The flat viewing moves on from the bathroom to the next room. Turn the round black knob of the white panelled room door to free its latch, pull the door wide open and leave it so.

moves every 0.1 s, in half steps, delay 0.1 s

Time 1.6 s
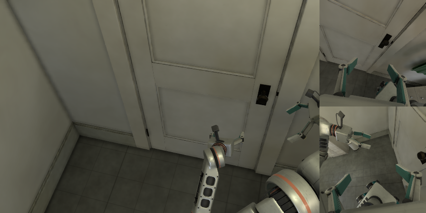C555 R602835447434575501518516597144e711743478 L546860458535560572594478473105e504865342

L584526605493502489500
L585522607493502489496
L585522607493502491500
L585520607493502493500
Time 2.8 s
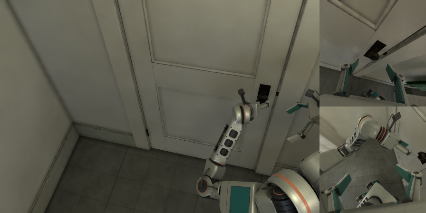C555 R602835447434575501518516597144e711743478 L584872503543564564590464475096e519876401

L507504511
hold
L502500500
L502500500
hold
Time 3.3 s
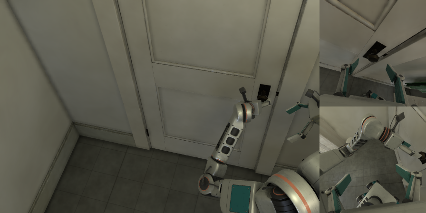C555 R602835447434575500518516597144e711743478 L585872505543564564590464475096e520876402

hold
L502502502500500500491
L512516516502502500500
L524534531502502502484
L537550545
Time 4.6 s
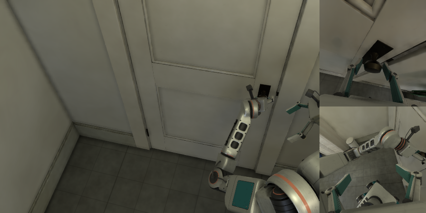C555 R602835447434575500518516597144e711743478 L595888520543563565590466474072e532882409

L502500500500500500460
L502500500500500500460
L500500500500500500460
L500500500500500500460
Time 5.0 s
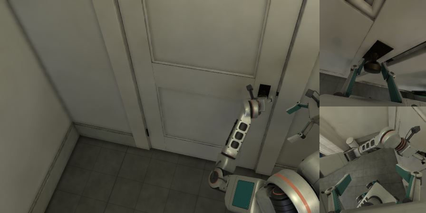C555 R602835447434575500518516597144e711743478 L596888520543563565590466474053e532882409

L500500500500500500490
L500500500500500500490
L500500500500500500490
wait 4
L500500500497500490500
L500498500495500477500
L502498500490500465500
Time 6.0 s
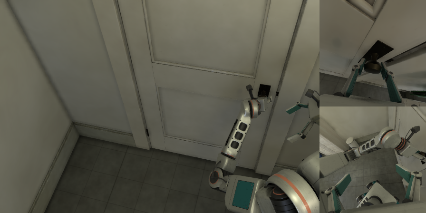C555 R602835447434575500518516597144e711743478 L596888520547561563588459475053e533883409

L502498500489500460500
L502498500489500458500
L502498500489500458500
L502498500489500458500
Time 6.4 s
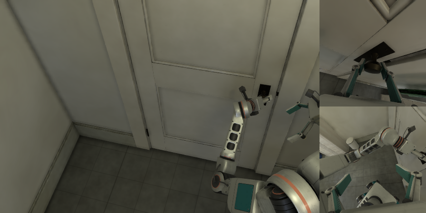C555 R602835447434575500518516597144e711743478 L596887519559554560577440478053e536887406

L502498500489500458500e532528488
L502498500489500458500
L502498500489500456500
L500498500489500456500
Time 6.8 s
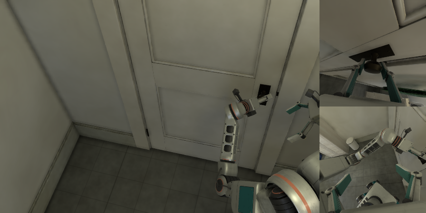C555 R602835447434575500518516597144e711743478 L596887519571542556560422483053e541891405

L500498500489498458500
L500498500491498461500
L500498498492500465500
L497500492493502475500
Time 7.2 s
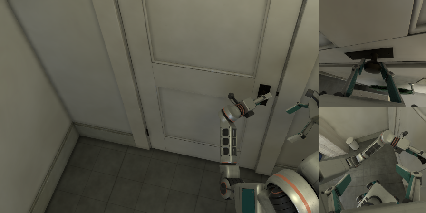C555 R602835447434575500518516597144e711743478 L597887519579529555541410488053e545894403

L494500483
L490500469499506494500
L485500456500508498500
L479500443500510498500
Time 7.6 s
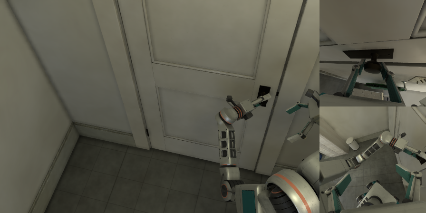C555 R602835447434575500518516597144e711743478 L595886515581526552536408489053e544895401

L474500432500514500500
L466500417500516500500
L459500406500518504500e455498444
L451502395503520508500
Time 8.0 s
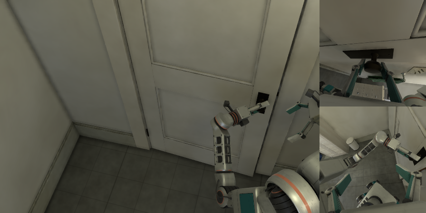C555 R602835447433575500518516597144e711743478 L590886503585526546536408485053e537895392

L443502388506522517500
L436502383507524521500
L432502383509524523500
L426502384509524521500
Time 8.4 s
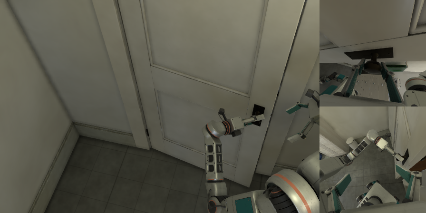C555 R602835447433575500518516597144e711743478 L578887481587535535545414474053e525891380

L423502386511524522500e433454421
L419502389511524524500e437450422
L417502393511524524500
L412502394511522524500
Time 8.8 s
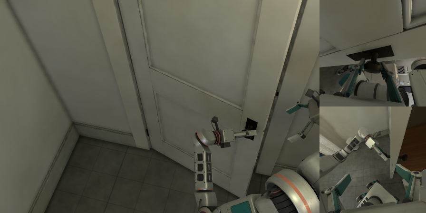C555 R602835447434575500518516597144e711743478 L567887465586543527550422462053e514883367

L410502398511522522500
L406502400513522522500
L403502403513522522500
L404502410513520522500e462426431
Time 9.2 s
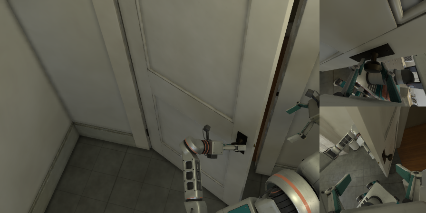C555 R602835447433575500518516597144e711743478 L551887448584550519552433448053e505871353

L407502418512518520500e470430436
L414500429512516518500e477436445
L421500438510514515500e480438453
L432500447508510515500e485448462
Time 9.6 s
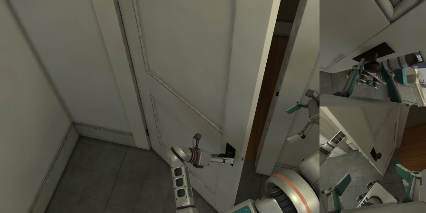C555 R602835447434575500518516597144e711743478 L534887434581557514551444435053e500860344

L443500457506508513500e490458469
L454500466505506511500e493466473
L465500475503504508500e494472481
L478500485
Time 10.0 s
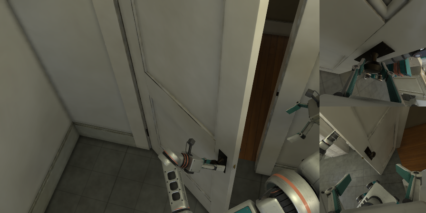C555 R602835447434575500518516597144e711743478 L527888429579560512550449430053e499854340

L491500493
hold
hold
hold
L500500498498496502530
